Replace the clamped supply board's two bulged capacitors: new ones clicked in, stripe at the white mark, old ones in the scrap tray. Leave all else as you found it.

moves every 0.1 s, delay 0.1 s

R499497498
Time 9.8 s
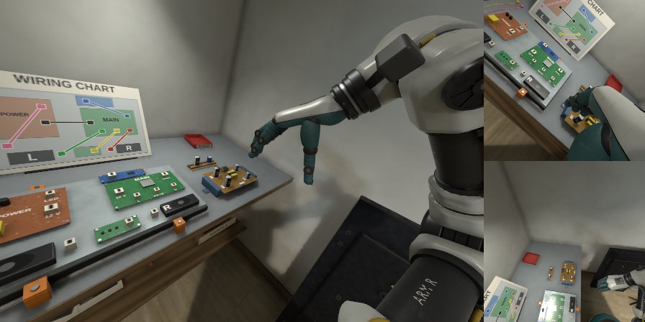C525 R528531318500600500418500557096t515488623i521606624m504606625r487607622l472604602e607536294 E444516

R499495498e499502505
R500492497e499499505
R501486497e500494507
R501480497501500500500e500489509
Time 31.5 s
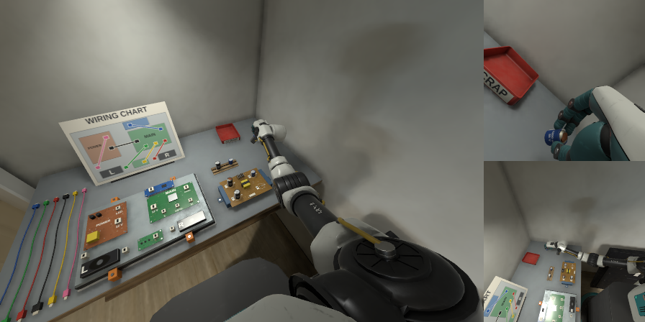C546 R524640437495588547457456579014t515532624i524560625m506562625r490543556l478542551e540602316 E475545

hold
hold
hold
hold
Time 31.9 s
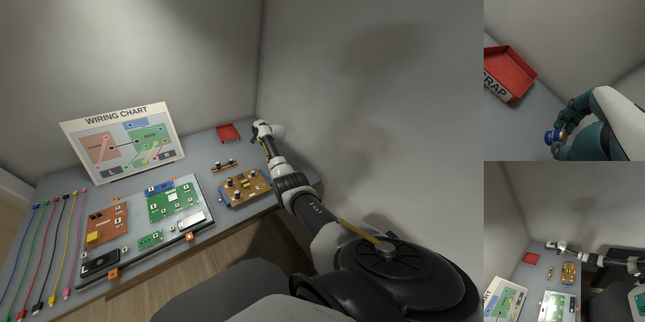C546 R524640437495588547458456579014t515532624i524561625m506562625r490543556l478542551e540602316 E475545

R500497498
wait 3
B501498503
B505491515
B510480534
B516470551
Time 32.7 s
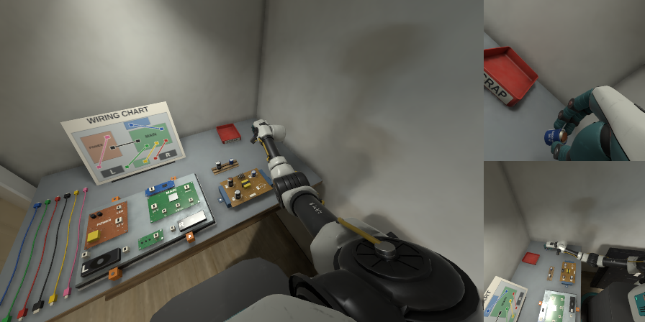C546 R524640438495588547458455579014t515532624i524561625m506562625r490543556l478542551e540602320 E475545

B519465558
B519465556
B515471548
B509483530
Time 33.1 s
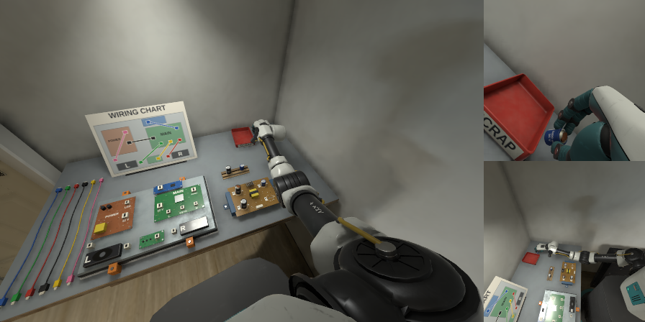C546 R524641437495588547458456579014t515532624i524561625m506562625r490543556l478542551e539602316 E475545

hold
R497492492
hold
hold
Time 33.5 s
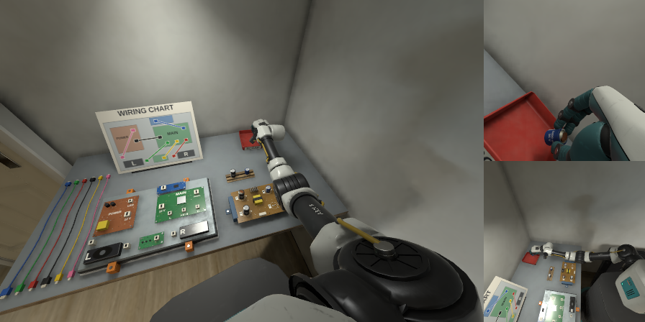C546 R523640436496588547458456579014t515532624i524561625m506562625r490543556l478542551e540603315 E475545

hold
hold
hold
hold
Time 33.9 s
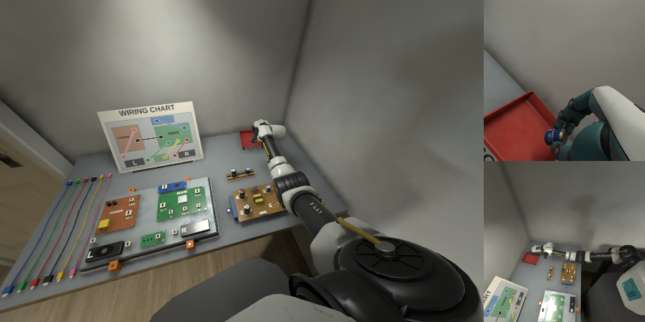C546 R524641437495588547458456579014t515532624i524561625m506562625r490543556l478542551e540602316 E475545

hold
hold
hold
R500500499
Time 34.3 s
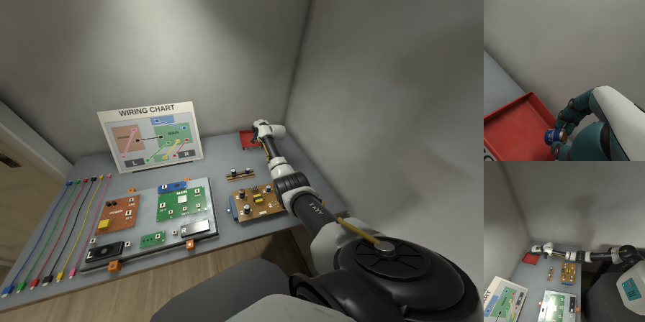C546 R524640437495588547458456579014t515532624i524561625m506562625r490543556l478542551e540603316 E475545

R500503499
R499508499
R499512499
R499515499
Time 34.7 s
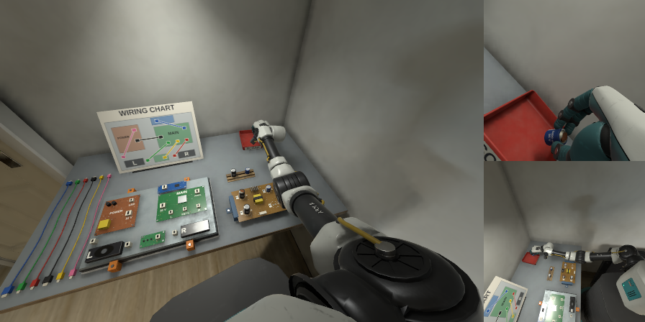C546 R524643437495588547458456579014t515532624i524561625m506562625r490543556l478542551e539602317 E475545

R499515499
R499511499
R499506498
R500501498
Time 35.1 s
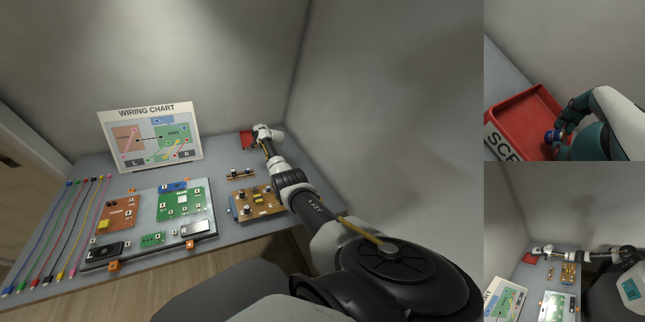C546 R524648438495588547458456579014t515532624i524561625m506562625r490543556l478542551e538600318 E475545

hold
R500497498
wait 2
R499497498t501508498i499496499m500496498
R499496498t500501500i500499500m500499500
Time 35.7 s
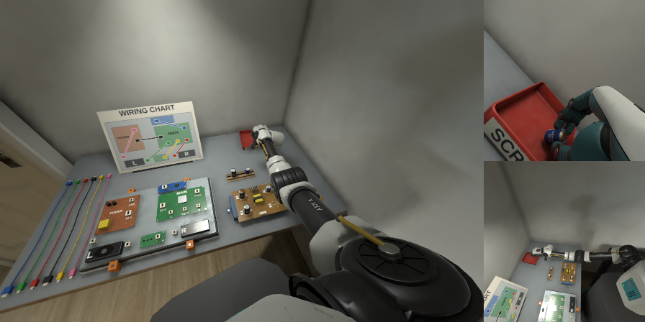C546 R524649438495588547458456579014t515532624i524561625m506562625r490543556l478542551e538599318 E475545

R499495498t500498500i500502500m500502500
R499493498t500496500i500504500m500504500
R500490497t500490500i500511500m500511500r500499502l500499501
R500485497t500481500i500519500m500518500r500496503l501497503
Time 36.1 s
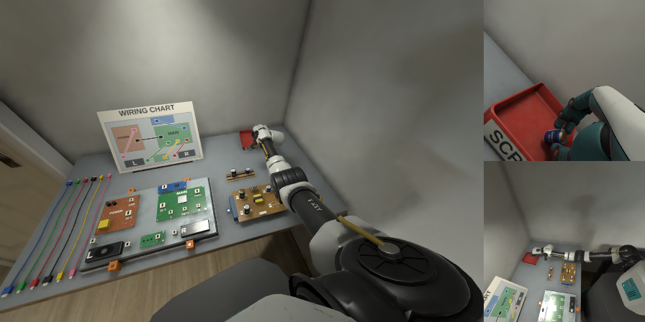C546 R524649438495588547458456579019t515529624i524563625m506564625r490543556l478542551e538599318 E475545

R499478495499501500500t500485500m500515500r500498506l500499504
R498470491498504502500m500508500r500499504l500499503
R495469480495509504500r500500503l501499506
R492473468492516507500r500501504
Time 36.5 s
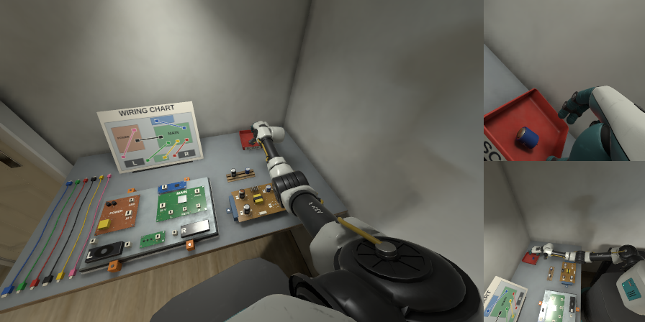C546 R524640436495589545461457581054t515513624i524581625m506581625r490540561l478540555e540605314 E475545

R488482454489523509500
R486489446487529511500r500500503
R484495438484534510500
R484498435483537509500
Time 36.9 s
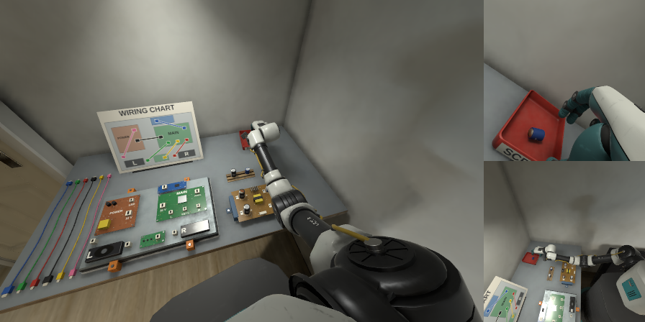C546 R520634421496593535487464593054t515512624i524582625m506581625r490541565l479539559e538615305 E475545

R483501431482540508500r500500501
R483504431483540506500
R483506436484537504500
R485508443485533502500
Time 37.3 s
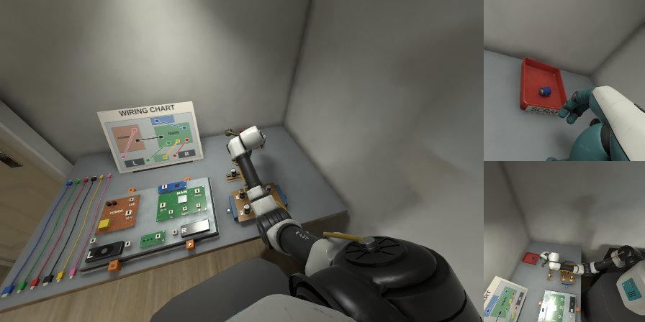C546 R514635393498599515543488589054t515512624i524582625m506581625r490540566l479539559e522622292 E475545

R488507457488525500500
R491506470491517500500
R495503484495508499500
R497501493497503500500
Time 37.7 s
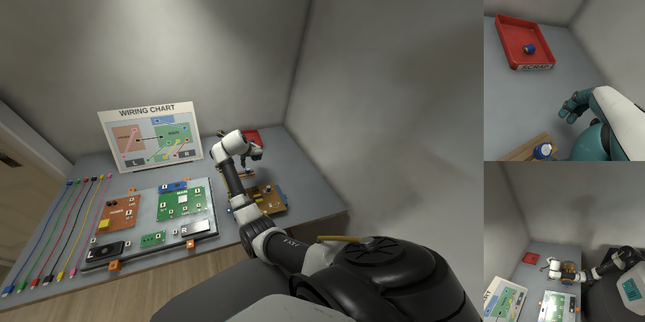C546 R511638378500600502568499573054t515512624i524582625m506581625r490540566l479539559e514622288 E475545

hold
hold
hold
hold
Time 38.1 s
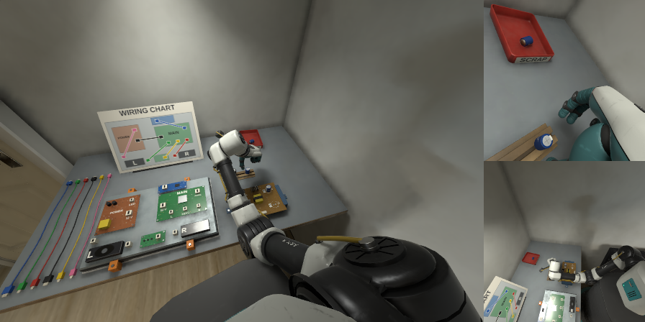C546 R511638377500600500569500572054t515512624i524582625m506581625r490540566l479539559e514621288 E475545

R500500499t500504500i500496500m500496500
R500503499t500505500i500495500m500495500
R500507499t500505500i500495500m500495500
R499511499t500504500i500495500m500495500
R499513499t500504500i500496500m500495500
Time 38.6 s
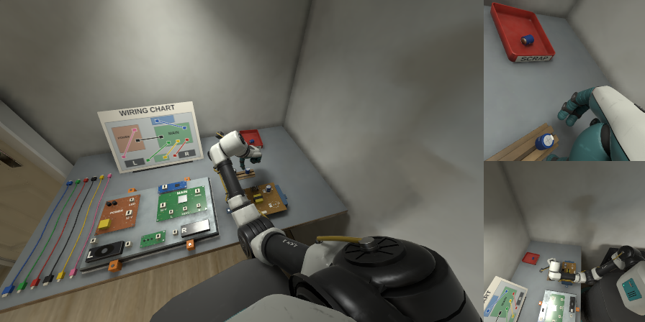C546 R511640377500600500569500572046t515516624i524577625m506577625r490540566l479539559e514622288 E475545

R499514499t500504500i500496500m500495500
R499513499t500504500i500496500m500495500
R500510498t500504500i500496500m500495500
R500507498t500504500i500496500m500495500
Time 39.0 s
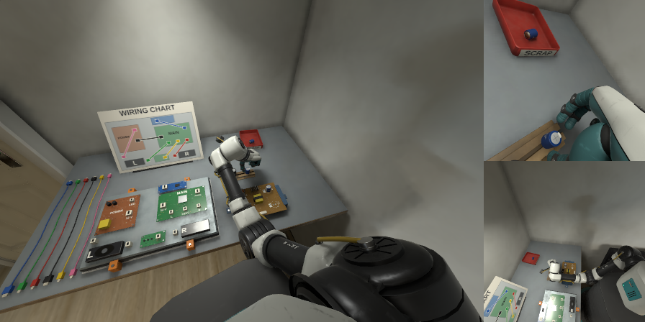C546 R510646377500600500569500572036t515521624i524572625m506571625r490540566l479539559e515623287 E475545

R500504499t500504500i500496500m500495500
R499501499t500504500i500496500m500495500
Rt500504500i500496500m500495500
Rt500504500i500496500m500495500
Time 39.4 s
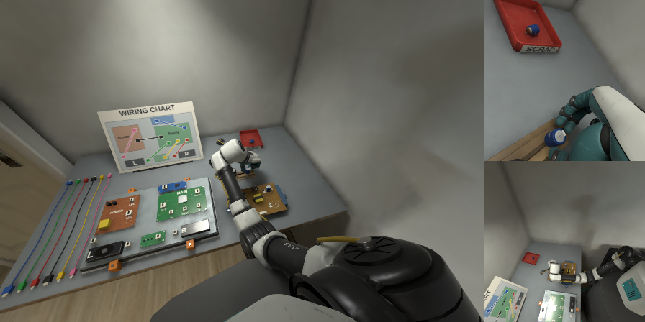C546 R511648377500600500569500572026t515525624i524567625m506565625r490540566l479539559e516623286 E475545

Rt500504500i500496500m500495500
Rt500504500i500496500m500495500
Rt500502500i500496501m500497500
Rt500499500i500496500m500500499
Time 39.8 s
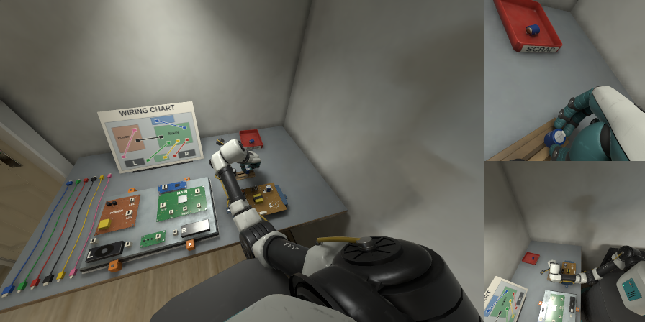C546 R510648377500600500569500572017t515529625i524562625m506559626r490540566l479539559e516623286 E475545

Rt500502500i499500500m500498499
Rt501512497i499497498m500494497r500500499l500501499
Rt502520494i498494497m499491496r500500497l500500498
Rt501519494i499492497m499491496l501500497
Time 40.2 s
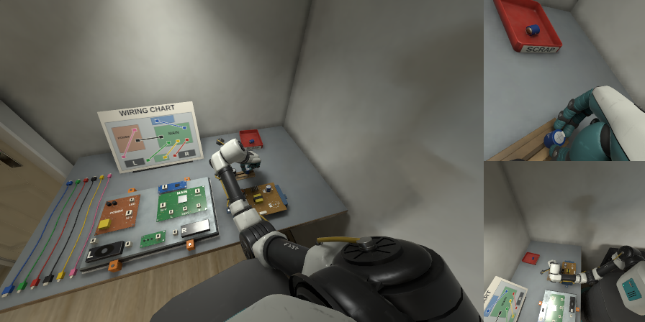C546 R510648377500600500569500572016t515529625i524561625m507559625r490540566l479539559e516623286 E475545

Rm499490496r500500497l501500497
Rr500500497
R500497499r500500497l500500498
R500495499m500491496r500500497l500500498
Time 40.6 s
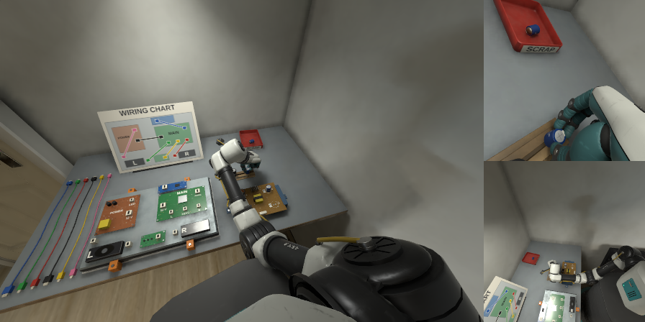C546 R510648377500600500569500572013t516531624i524561625m506558625r490540561l479539556e516623286 E475545

R500489499500497500500
R500482498500491500500r500501497l500501498
R500476497501483500500
R501474496501473500500
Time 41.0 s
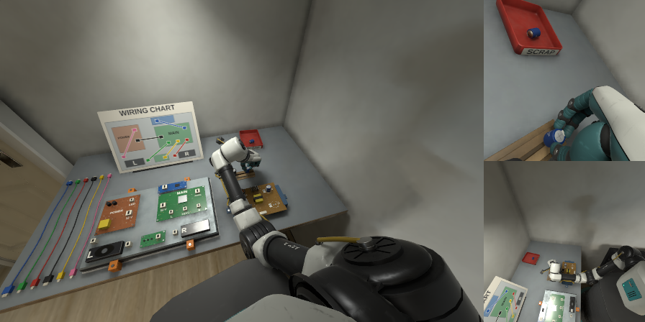C546 R511645377500600500566501575013t516531624i524561625m506558625r490540559l479539554e516623286 E475545

R503477494500466500500r499501498l500501499
R505482491500460499500
R505487489501458500500t501518494i498491497l500501499
R505490488501456500500t501520493i498490497m499489495r500501499l500501499
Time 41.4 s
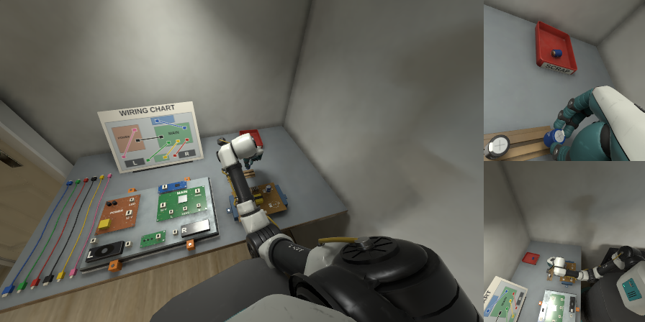C546 R512637375500600500524500597013t516531624i524561625m507558625r490542557l478541552e525627284 E475545

R506491488501455500500t501523492i498489496
R507492487500455500500m499488494
R508492485500456500500r500501500
R509493483500456501500t502523491
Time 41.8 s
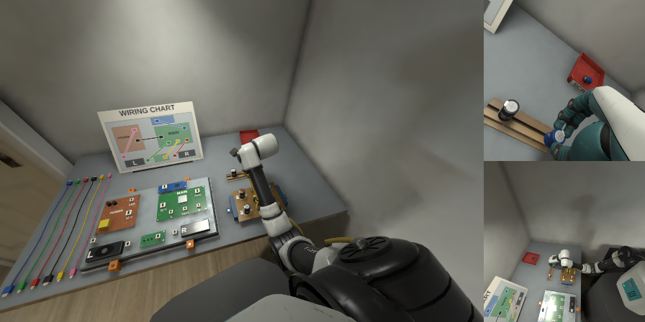C546 R514634372500600501474499596013t515531624i524560625m506558625r490542556l478542551e540629284 E475545

R510495480500457501500
R512495477500456501500
R513496475499456500500
R514496474499456500500
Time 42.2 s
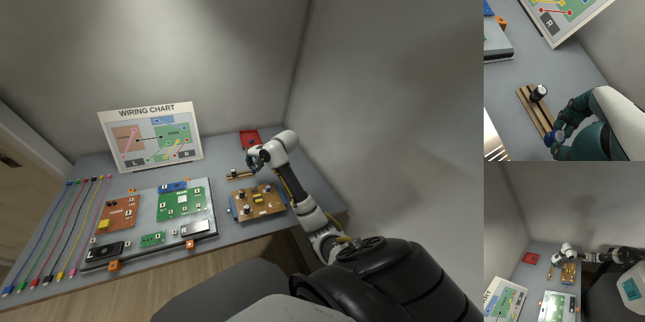C546 R518632364500600501421499561013t515531624i524561625m506558625r490543556l478542551e573619288 E475545

R515497472499456501500
R517497469500456501500
R520498464500456501500
R522499461500456500500
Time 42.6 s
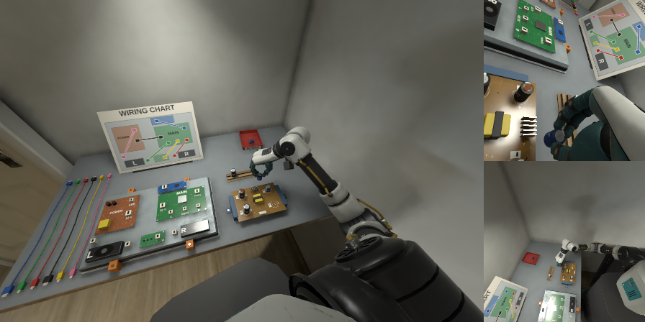C546 R524632353500600501400500508013t515531624i524561625m506558625r490543556l478542551e591605290 E475545

R523500460499457500500
R523501459499457500500
R521504464499461500500
R518508470499465499500
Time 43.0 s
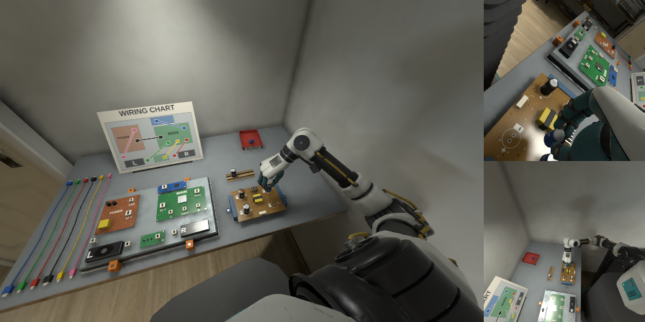C546 R531632340499600501408500460013t515531624i524561625m506558625r490543556l478542551e599597290 E475545

R512512479499472499500
R507515487499479499500
R503515495500487500500
R501512498500492499500
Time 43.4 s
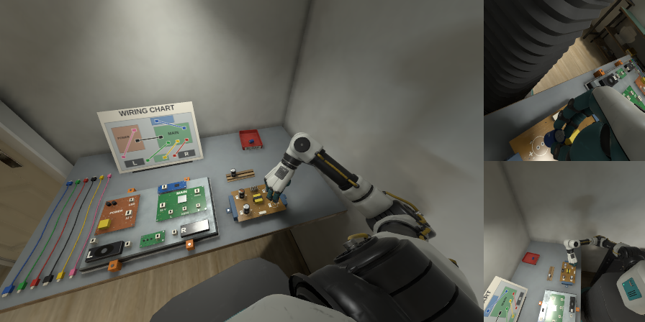C546 R536637331499600501432500426013t515531624i524561625m506558625r490543556l478542551e596602288 E475545

R500507500500496499500t502516496i498492498m499491496
hold
hold
R499499499t501516495m500491496
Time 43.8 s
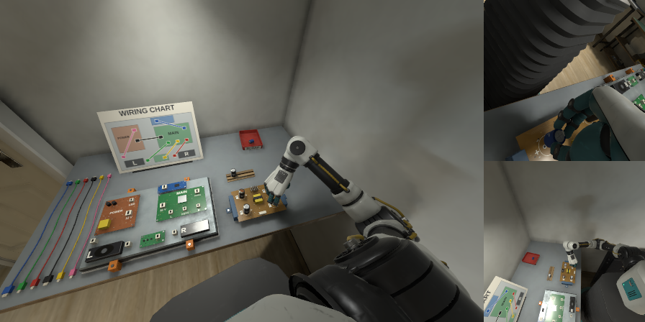C546 R537640331499600501436500423013t515531624i524561625m505557625r490543556l478542551e593605288 E475545

hold
hold
hold
R499499500
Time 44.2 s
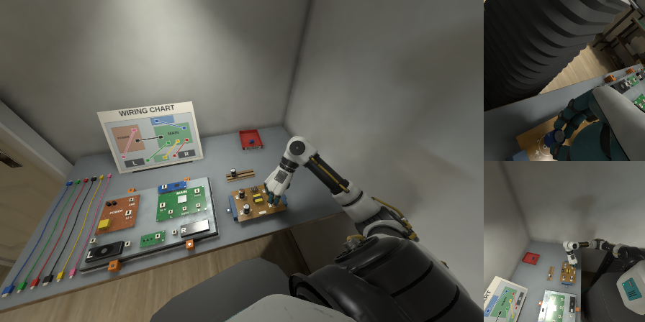C546 R537640331499600501436500423013t515531624i524561625m506557625r490543556l478542551e593605288 E475545

R499499501
hold
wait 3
R498499500
R498500501
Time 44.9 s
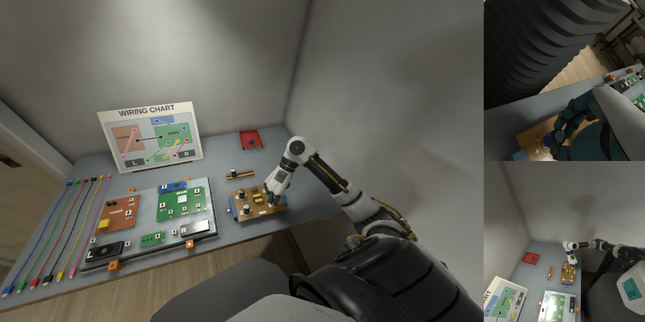C546 R537640331499600501436500423013t515531624i524561625m506557625r490543556l478542551e593606288 E475545

R498502502499501501500
R499503503
R498504502
R498504501
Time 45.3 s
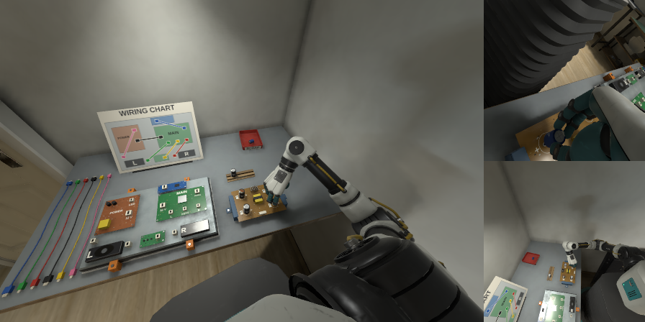C546 R536641332499600500435499424013t515531624i524561625m506557625r490543556l478542551e592607288 E475545

R499504499
R500504499
R500505499t500519493i498490496m500490495
R500506500t500521493i498489496
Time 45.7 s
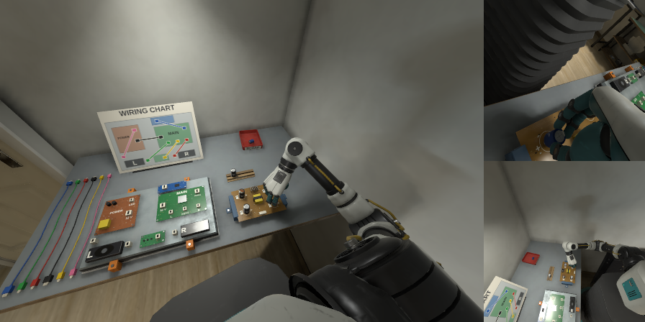C546 R536643332498600500435499424013t516531624i524561625m506557625r490543556l478542551e591608288 E475545

R500507500t500523492i498488496m500489495
R500508500i498489496
R500507499
R500506499
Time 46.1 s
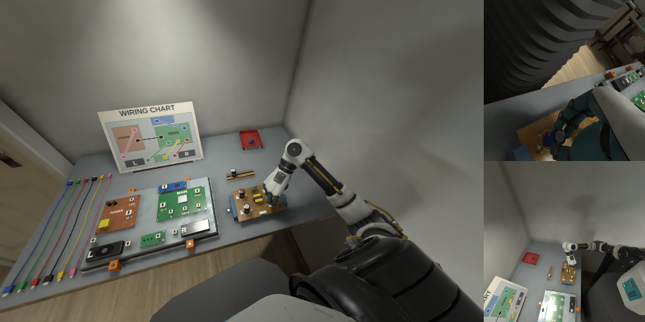C546 R536645333498600500435499424013t516531624i524560625m506557625r490543556l478542551e590609288 E475545

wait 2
R500504500
R500503500
R500501500
R500498499
R500497499
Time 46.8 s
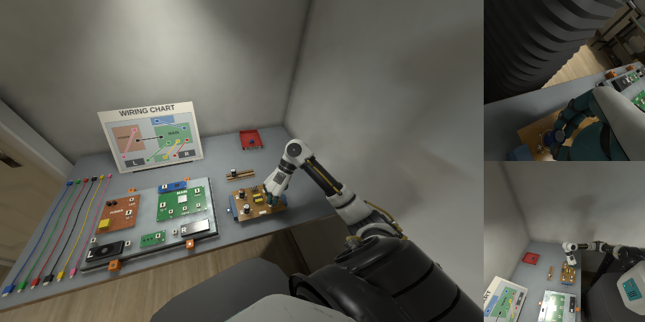C546 R536644333498600500435499424013t516531624i524560625m506557625r490543556l478542551e590609288 E475545

R499497499
R499497499
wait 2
Rt500512496i499494498m500494497
R499498499t500501500i500499500m500499500
Rt500498500i500502500m500502500
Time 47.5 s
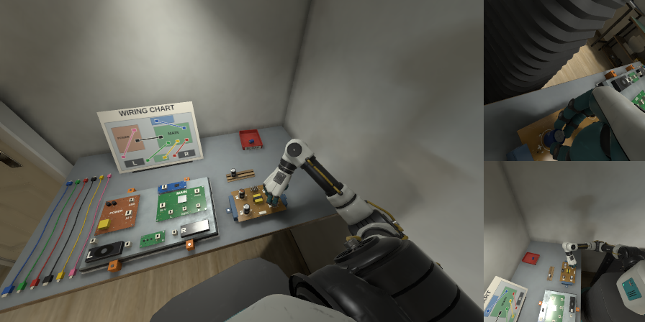C546 R536644332498600500435499424015t516530625i524561625m506558626r490543556l478542551e590609287 E475545

R500497499t500496500i500504500m500504500
R500493499t500491500i500511500m500514500r500499502l500499501
R499488500500501500500t499479499i500522500m500526499r500500504l501497503
R496480500501503500500t499484500i500517500m500522499r500498506l501498505
R492476501502507501500m500512500r500499503l500499503
